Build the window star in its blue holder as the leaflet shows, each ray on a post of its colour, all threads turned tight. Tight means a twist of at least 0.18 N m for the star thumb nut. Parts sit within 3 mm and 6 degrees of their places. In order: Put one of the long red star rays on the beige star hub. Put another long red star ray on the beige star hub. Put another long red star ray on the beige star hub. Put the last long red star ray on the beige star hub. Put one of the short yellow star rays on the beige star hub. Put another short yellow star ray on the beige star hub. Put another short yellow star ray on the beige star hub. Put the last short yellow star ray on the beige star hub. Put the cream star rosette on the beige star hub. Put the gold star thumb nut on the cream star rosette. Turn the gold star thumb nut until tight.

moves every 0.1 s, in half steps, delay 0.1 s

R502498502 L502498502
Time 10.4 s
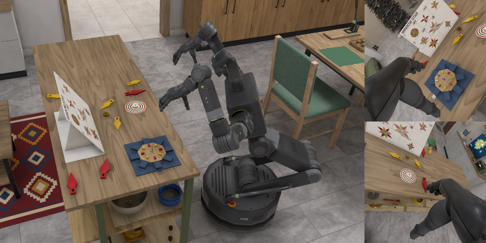C539 R518759694500600500400500505096t515488623i521606624m504606625r487607622l472604602e552744764 L505754587500600500600500495096t515512623i521394624m504394625r487393622l472396602e560762542

Rm500498500
Ri498500500m500481499r500489501l500498501
Ri496500500m500456485r500458494l502476507
Ri495500500m502444462r502436467l506446496
Rm502457456r503448447l507438468
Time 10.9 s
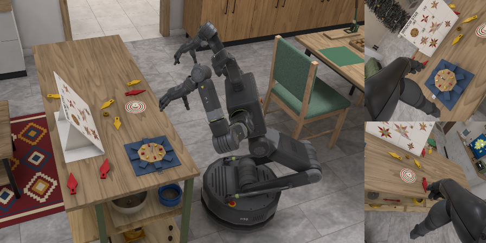C539 R518759694500600500400500505087t515488623i518605624m504574618r487579621l473591608e552744764 L505754587500600500600500495096t515512623i521394624m504394625r487393622l472396602e560762542

Ri498500500m502481468r502476454l504461454
Rm501495486r501496475l502487462
Rm500499493r500500493l500501484
Ri499499500m500500495r500500497l501500495
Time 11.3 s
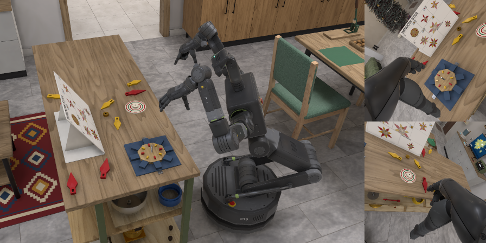C539 R518759694500600500400500505072t515488623i516605624m506544579r490540569l478539563e552743764 L505754587500600500600500495096t515512623i521394624m504394625r487393622l472396602e560762542

R493504505500504500500t500506501i499494501l501500497
R475514508500510500500t500511501i500489501r500500499
R454530514500518500500t500512501i500486501l500500499
R434542517500524500500t500513500i500487500
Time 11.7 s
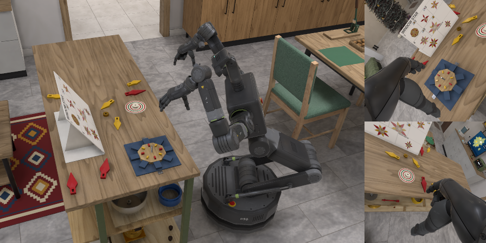C539 R515761694500600500400500509059t515496624i515596625m506544574r490540566l479539560e551744764 L505754587500600500600500495096t515512623i521394624m504394625r487393622l472396602e560762542

R416552522500532500500t500513500i500487500
R405558526500536502500t500513500i500488500
R399562527500538502500t500514500i500487500e467524487
R399562527500540502500t500511500i500495500e466522481
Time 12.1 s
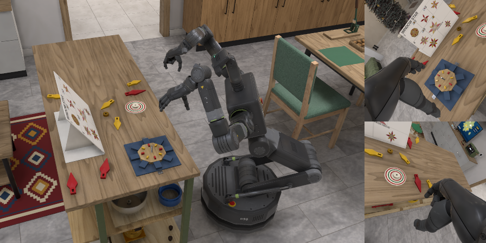C539 R497772699501600500405500530036t515511624i515580625m506544574r490540566l479539560e545749763 L504754587500600500600500495096t515512623i521394624m504394625r487393622l472396602e560762542

R399562527500540502500t500503500i500495500e464524476
R397562527500540502500t500501500e459528470
R397564527500538502500t500498500i500499500e456532465
R397562525500538502500t501509499i501491499m500500499r500500499l500500499e456530457
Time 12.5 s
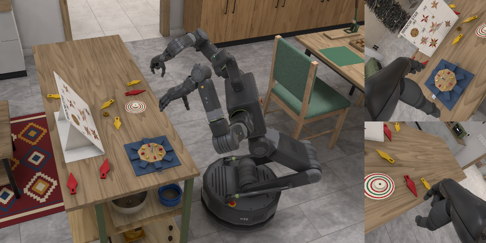C539 R477785704501600500416501555027t515517624i515574625m506544574r490540566l479539560e538753758 L505754587500600500600500495096t515512623i521394624m504394625r487393622l472396602e560762542

R397564527500540502500t500502500i500499500m501500500l501500500e455534451
R397562527500540502500t500507499i500493499m500500499e454538443
R397562527498540502500t499498500i499503500m500500501e453544435
R399564525500538502500e452546421
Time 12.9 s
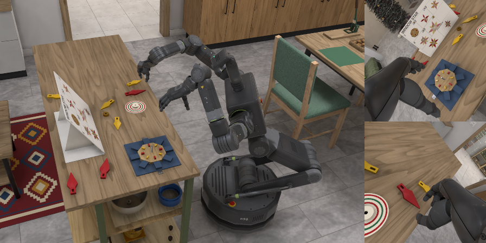C539 R456798709501600500434501575019t515523624i515569625m506544574r490540566l479539560e529760749 L504754587500600500600500495096t515512623i521394624m504394625r487393622l472396602e560762542

R407566524500536502500
R418566520500532502500
R444558515501522504500
R469550509501512504500
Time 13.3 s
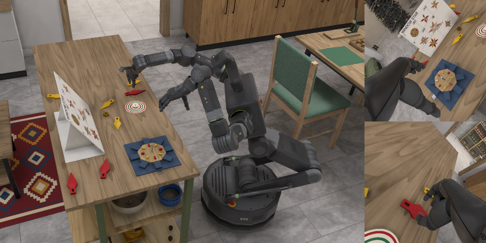C539 R438811714501600500453501588023t515520624i515573625m506544575r490540566l479539560e520769733 L504754587500600500600500495096t515512623i521394624m504394625r487393622l472396602e560762542

R491534506
hold
hold
hold
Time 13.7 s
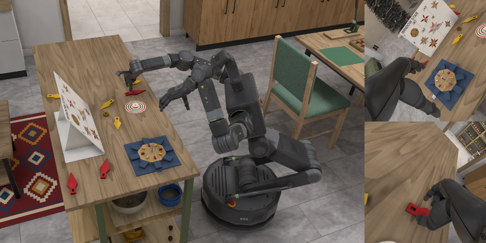C539 R436817715500600500456500590023t515520624i515573625m506544575r490540566l479539560e518775730 L505754587500600500600500495096t515512623i521394624m504394625r487393622l472396602e560762542

hold
hold
R504496501
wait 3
R506512501
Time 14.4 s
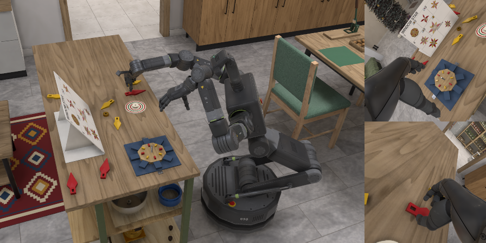C539 R436817715500600500456499590023t515520624i515573625m506544575r490540566l479539560e518775730 L505754587500600500600500495096t515512623i521394624m504394625r487393622l472396602e560762542

R508526501
R506538501
R504534501t500502500i500499500
R504526499t500505500i500497500
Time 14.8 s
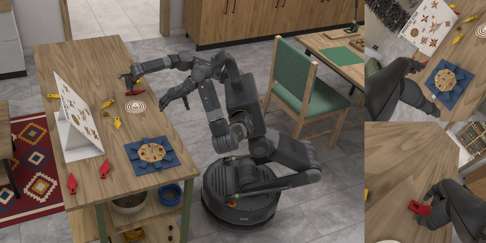C539 R436822714500600500456499590023t515520624i515573625m506544575r490540566l479539560e518776732 L504754587500600500600500495096t515512623i521394624m504394625r487393622l472396602e560762542

R504516499
R502508502i500497500
Rt500503500i500497500
Rt500503500i500497500
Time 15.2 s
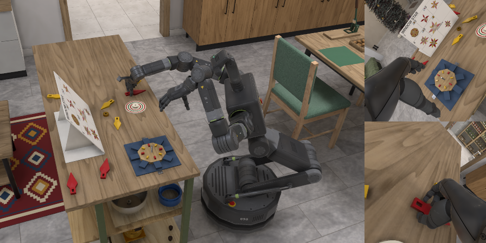C539 R437826714500600500456499590017t515525624i515569625m506543574r490540566l479539560e517779732 L505754587500600500600500495096t515512623i521394624m504394625r487393622l472396602e560762542

Ri500497500
Rt500503500i500497500
Rt500503500i500496500
Rt500504500
Rt500504500i500496500
Rt500499500i500496500
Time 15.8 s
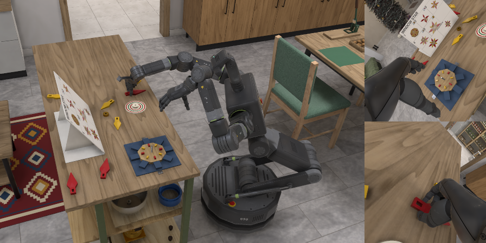C539 R437825714500600500456500590011t515529624i515566626m506543574r490540566l479539560e517779732 L505754587500600500600500495096t515512623i521394624m504394625r487393622l472396602e560762542

Rt501506498i501493498m500500499
Rt502519493i503481493m500500497r500501498l500500498
Rt503532487i505471487r500500497l500500497
Rt504533486i506469486m500500497
Rm500500497r500500497l501500497
Rm500500497r500500497
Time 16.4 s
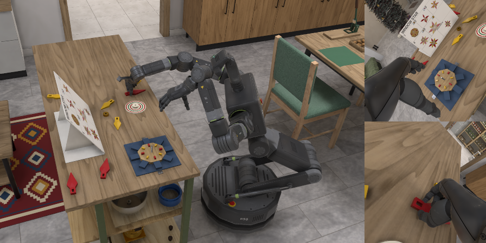C539 R437826714500600500456499590008t515531624i515563625m506544571r490540563l479539557e517779732 L505754587500600500600500495096t515512623i521394624m504394625r487393622l472396602e560762542

R502488502m500500497l501501498
R502468502m500500497r500500497l500501498
R511440506498488500500e510466513
R529418514498468500500i506469485m500500497r500501497l500500498e526448557
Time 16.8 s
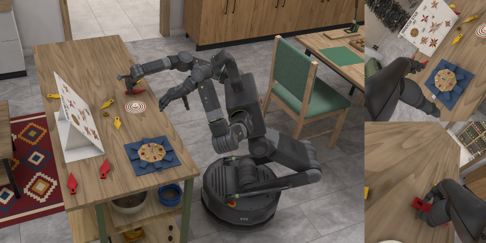C539 R437822714500600500455500589008t515531624i515563625m506544567r490540560l479540554e517778732 L504754587500600500600500495096t515512623i521394624m504394625r487393622l472396602e560762542

R549418524500446500500e543444602
R566436532500426500500m500500497l500501498
R577456536500412498500
R581466539498402498500m500501498r499501499
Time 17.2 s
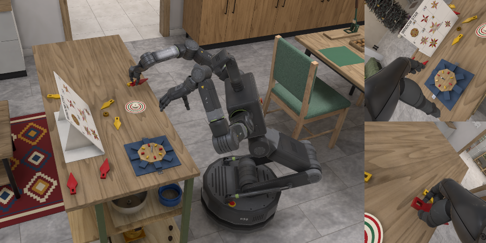C539 R446808718500600500424499565008t515531624i516563625m507544564r490541557l479540552e525768749 L505754587500600500600500495096t515512623i521394624m504394625r487393622l472396602e560762542

R583474539498400498500e585518632
R586476541500396500500
R585476539500398500500r500501499l500501499
R579478538498406500500
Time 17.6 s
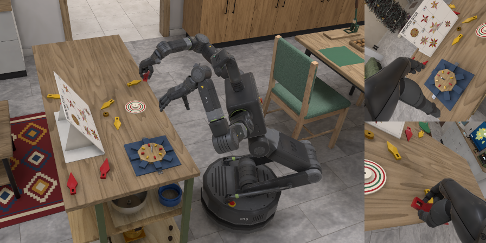C539 R463803726500600501400500502008t515531624i516563625m507545563r490542557l478541551e542770776 L505754587500600500600500495096t515512623i521394624m504394625r487393622l472396602e560762542

R566482534498418498500
R553486526500434498500e536524535
R537488516500454498500e521512519
Re509504507
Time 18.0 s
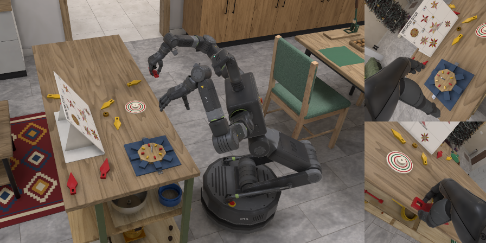C539 R475800731500600501412500452008t515531624i516563625m507545563r490542556l478542551e554777788 L505754587500600500600500495096t515512623i521394624m504394625r487393622l472396602e560762542

R507496503 L502498500
hold
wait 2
B501500503
B502500509
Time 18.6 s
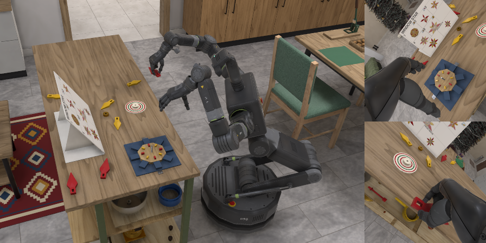C539 R477800732500600500415500448008t515531624i516563625m507545563r490542556l478542551e555778789 L504754587500600500600500495096t515512623i521394624m504394625r487393622l472396602e560762542

B503499518
R500500500500498500500 B504499526
R502498500 B506499534
B507499541
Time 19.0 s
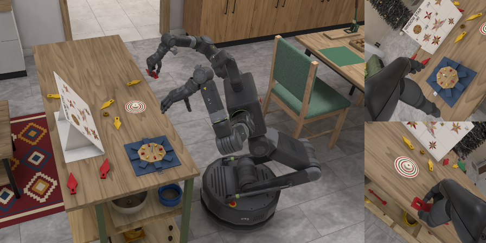C539 R472800725500600500417500444008t515531624i516563625m507545563r490542556l478542551e548778786 L507754582500600500600500500096t515512623i521394624m504394625r487393622l472396602e565762540

B508498548
B510498555
B511498560
B512498565
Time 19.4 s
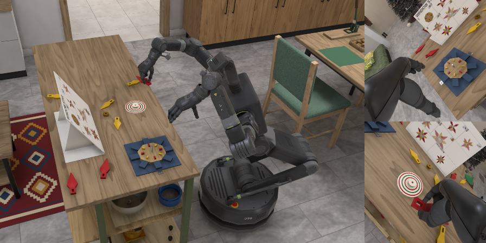C539 R462800704500600500426500432008t515531624i516563625m507545563r490542556l478542551e529778775 L516754568500600500599500514096t515512623i521394624m504394625r487393622l472396602e579762533

B512498571
B513498576
B514498578
B514498581
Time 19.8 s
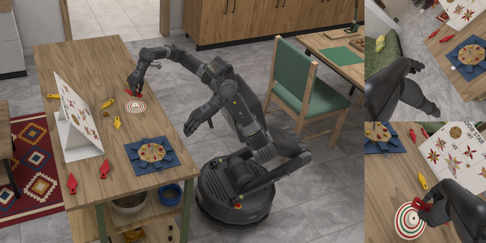C539 R452800671501600500442500419008t515531624i516563625m507545563r490542556l478542551e502778754 L533754548500600500594500534096t515512623i521394624m504394625r487393622l472396602e602762528

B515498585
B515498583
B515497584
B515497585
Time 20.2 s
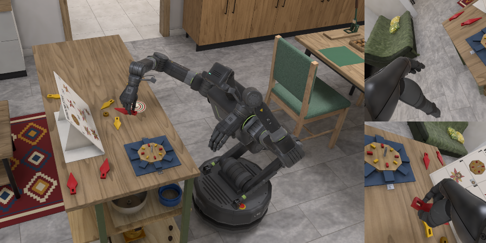C539 R449800630501600500463500407008t515531624i516563625m507545563r490542556l478542551e478778723 L557754531500600500583500556096t515512623i521394624m504394625r487393622l472396602e629762528

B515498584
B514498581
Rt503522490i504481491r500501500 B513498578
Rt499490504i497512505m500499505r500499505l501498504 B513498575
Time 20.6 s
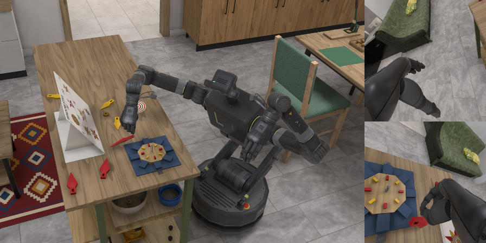C539 R456800589500600500488501401000t516542620i518551621m507545563r490542556l478542551e461778686 L586754520500600500566500575096t515512623i521394624m504394625r487393622l472396602e656762535

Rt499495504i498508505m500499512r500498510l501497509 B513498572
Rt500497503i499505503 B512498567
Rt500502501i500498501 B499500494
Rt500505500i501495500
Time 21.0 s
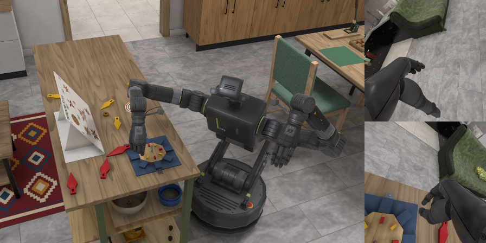C539 R470800556500600501509501400000t515537624i516559626m507543573r490540564l479539558e455778653 L612754516500600500549500587096t515512623i521394624m504394625r487393622l472396602e677762545

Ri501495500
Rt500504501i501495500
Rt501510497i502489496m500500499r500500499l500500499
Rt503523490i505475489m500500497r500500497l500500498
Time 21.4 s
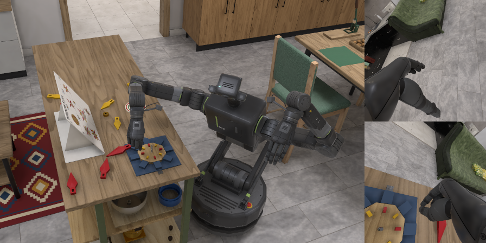C539 R466799567500600500503500400000t515541625i517554626m507544575r490540566l479539559e456778663 L605753518500600499554500584096t515512623i521394624m504394625r487393622l472396602e672762542

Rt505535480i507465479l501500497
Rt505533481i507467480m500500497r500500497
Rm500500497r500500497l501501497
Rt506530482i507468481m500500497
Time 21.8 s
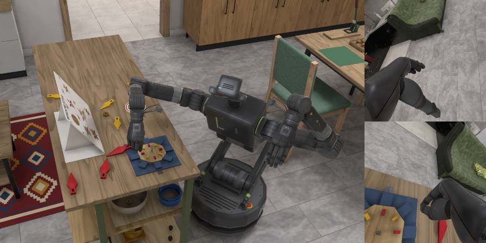C539 R466800565500600500503500400000t513545623i517552625m507544572r490540563l479539557e456778662 L605754517500600500554500584096t515512623i521394624m504394625r487393622l472396602e672762542

Rt507529482i508469481m500500497r500500497l500500498
Rt507528482i508470481m500500497r500501497l500500498
Rt507527483m500500497l500500498
Rt507527483i508472483m500500497r500501497l500501498
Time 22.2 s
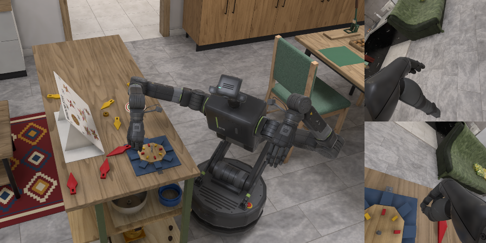C539 R466800565500600500503500400000t511545622i517550625m507544568r490540560l479539554e456778662 L605754517500600500554500584096t515512623i521394624m504394625r487393622l472396602e672762542

Rt507526483i508473483m500500497l500501498
Rt506523485i508475484
R492502513500494500500t505516489i506483490m499500500r500500501l500500501
R480506528500486498500t503493499i503506501m500498503r500498503
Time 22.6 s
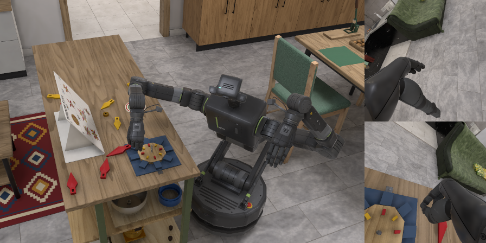C539 R466800565500600500503500400000t511544621i517550624m507544564r490541557l478541552e456778662 L605754517500600500554500584096t515512623i521394624m504394625r487393622l472396602e672762542

R463514547500476498500t502473502i501527504m500501506r500499505l500499505
R450520563499466496500t501471502i501530504m500500505
R438526577501458496500t500477502i499523502m500500506r500500503l500499502
R431530586501452494500t500491501i498507500m500500505r500500502l500500502
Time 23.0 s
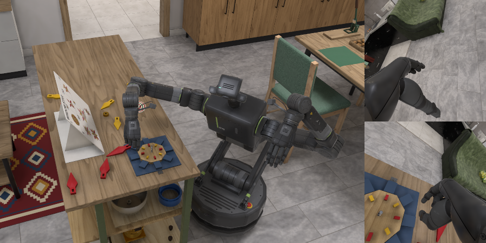C539 R460803573501600500518500402018t513524622i518571627m506544569r490540561l478540556e455783668 L605754517500600500554500584096t515512623i521394624m504394625r487393622l472396602e672762542

R433534584501454496500t501500501i499499499r500500502e499522533
R440538577501458496500t501502501i499497499r500500502l501500502e500516524
R460536553502470498500t501503501r500500502l501500502
R479536530502484500500i499499499r500500502
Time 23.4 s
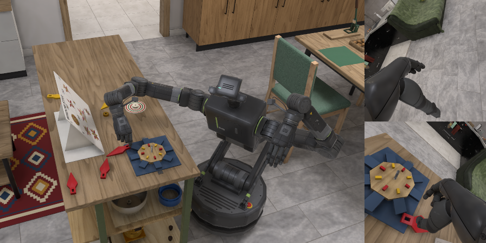C539 R447810589505600502547500412029t514516623i517577627m506544574r490540564l478539558e455788676 L605754517500600500554500584096t515512623i521394624m504394625r487393622l472396602e672762542

R494524511502494500500i499499500
Rt501501501l500500501
Rt501501501i500499500 L502498502
hold
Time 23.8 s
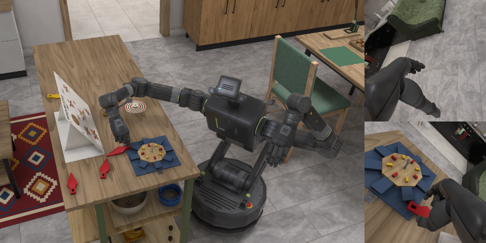C539 R444815593505600503553500415026t514518624i515575626m506544574r490540566l479539559e455790678 L605753517500600500554500584096t515512623i521394624m504394625r487393622l472396602e672762542

Rt500501500i500499499
Rt500502500i499499499
hold
R502498500
hold
R502498500
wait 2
R502510502
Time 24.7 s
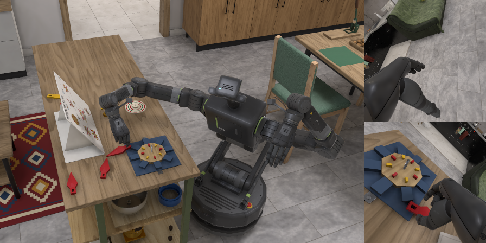C539 R444815593505600503553500415023t515521624i515573625m506544574r490540566l479539560e455790677 L605753517500600500554500584096t515512623i521394624m504394625r487393622l472396602e671762542

R504524501
R502534502500502500500
R502532502t500502500i500498500
R502526502t500504500i500496500
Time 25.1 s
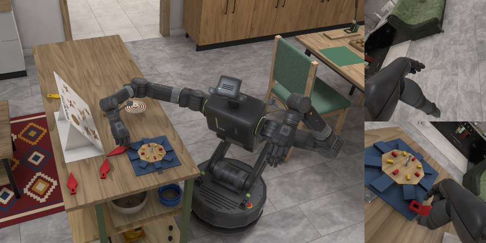C539 R444820593505600503553500415023t515521624i515573625m506544574r490540566l479539560e455791678 L605753517500600500554500584096t515512623i521394624m504394625r487393622l472396602e671762542

R502516502t500505500i500496500
R502506502t500505500i500496500
R502502502t500504500i500496500
Rt500504500i500496500
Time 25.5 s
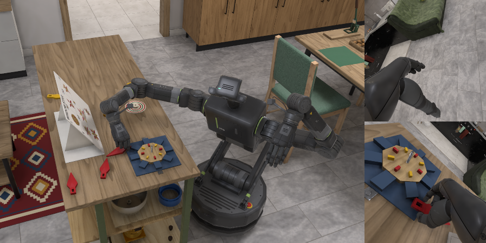C539 R445824593505600503552500415016t515526624i515569625m506544574r490540566l479539560e455792679 L605753517500600500554500584096t515512623i521394624m504394625r487393622l472396602e671762542

Rt500504500i500496500
Rt500504500i500495500
Rt500504500i500495500
Rt500506498i501494498
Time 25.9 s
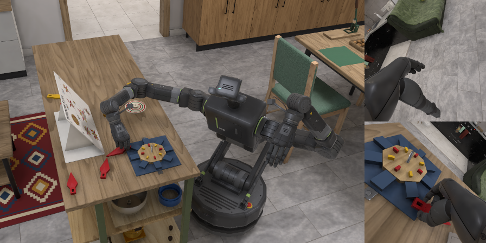C539 R445824593505600503552500415011t515529625i515566626m506544574r490540566l479539560e455792679 L605753517500600500554500584096t515512623i521394624m504394625r487393622l472396602e671762542

R500486500t502519494i503482494m500500497r500501498l500500498
R500468500t503531487i505471487r500500497
R512444496500490500500t504533485i506468485m500500497l501500497
R530428487498472502500t504533485i505468485m500500497r500500497
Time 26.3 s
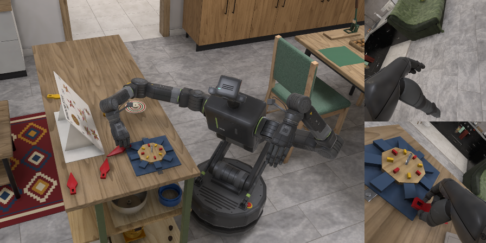C539 R444820593505600503553500415008t515531624i517564625m507544572r490540564l479539558e455792679 L605753517500600500554500584096t515512623i521394624m504394625r487393622l472396602e671762542

R556426472498446502500t505532486i504467484m500500497r500500497l501501497e496466430
R579440461498422502500m500500497e499466405
R593458452496408503500m500500497r500500497l500500498e504470390
R599472449496402503500i506468485m500500497l500500498e511478381
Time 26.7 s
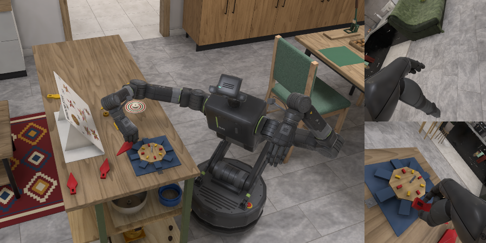C539 R456808587503600503582500443007t515532624i515564625m507544568r490540561l479540555e454786667 L605753517500600500554500584096t515512623i521394624m504394625r487393622l472396602e672761542

R597478450496402501500e519482381
R596486454496404501500m500500497r499501498l500501498e526486378
R588504457496412501500e530496390
R579530463496422499500e530508410
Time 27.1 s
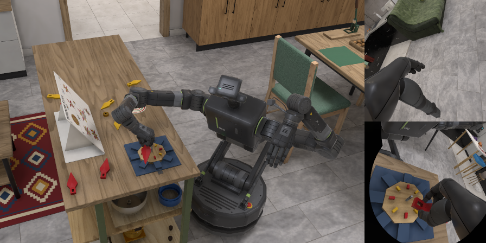C539 R474804576500600501600500506007t515532624i516564625m507544565r490541558l479540553e457783644 L605754516500600500554500584096t515512623i521394624m504394625r487393622l472396602e672762542

R555552475498446498500t505532485m500501498r500501499l500501499
R528556487500470498500
R508542497500490500500
R500520502r500501499l500500499
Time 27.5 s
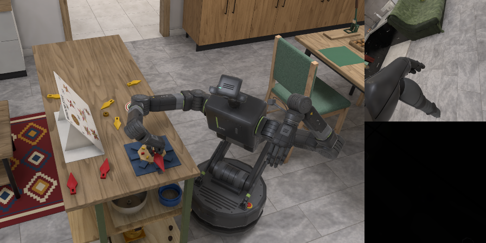C539 R484814571500600500592500538008t515532624i516564625m507545563r490542557l478542552e461785631 L605754516500600500554500584096t515512623i521394624m504394625r487393622l472396602e672762542

hold
hold
hold
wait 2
R499498504
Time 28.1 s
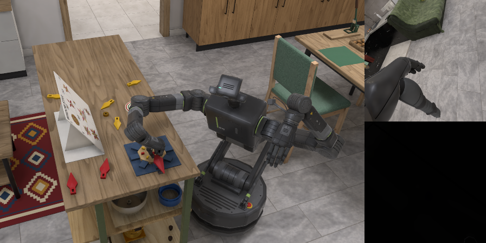C539 R484815571500600500593500538008t515532624i516564625m507545563r490542556l478541551e461787631 L605754517500600500554500584096t515512623i521394624m504394625r487393622l472396602e672762542

Rt506532486r500501500
hold
hold
hold
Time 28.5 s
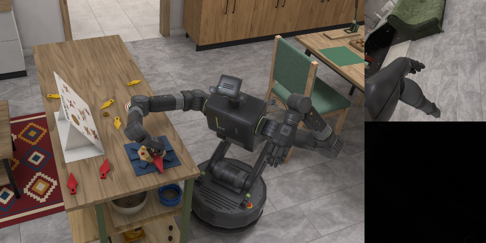C539 R484815571500600500593500538008t517532624i516564625m507545563r490543556l478541551e460787631 L605754517500600500554500584096t515512623i521394624m504394625r487393622l472396602e672762542

hold
hold
hold
hold
Re502488500
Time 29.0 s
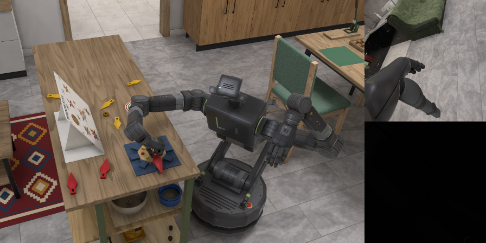C539 R484815571500600500593500538008t517532624i516564625m507545563r490543556l478541551e460787631 L605754517500600500554500584096t515512623i521394624m504394625r487393622l472396602e672762542

Re503470504
R500498502e505456505
Re507454505
Re510452509
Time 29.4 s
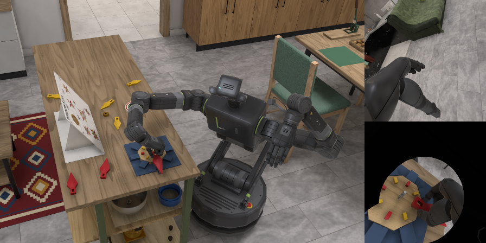C539 R484816571500600500593500538008t517532624i516564625m507545563r490543556l478541551e461782632 L605754517500600500554500584096t515512623i521394624m504394625r487393622l472396602e672762542

Re511454506
Re514450502
Rt502532486e516452499
Re518454499 Le500498500
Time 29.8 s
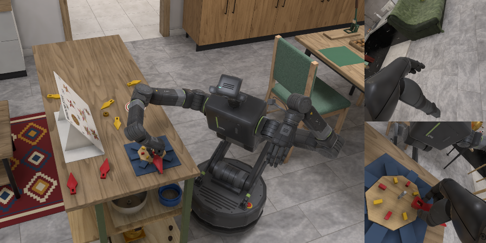C539 R484816571500600500593500538008t517532624i516564625m507545563r490543556l478541551e463772634 L605754517500600500554500584096t515512623i521394624m504394625r487393622l472396602e672762542

Re521454494
Re524456496
Re520466497
hold
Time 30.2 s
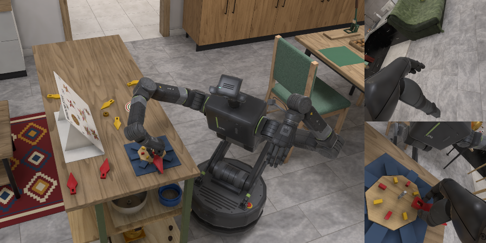C539 R484816571500600500593500538008t516532624i516564625m507545563r490543556l478541551e467763634 L605754516500600500554500584096t515512623i521394624m504394625r487393622l472396602e672762542

hold
hold
hold
R500504500
R500508498500502500500
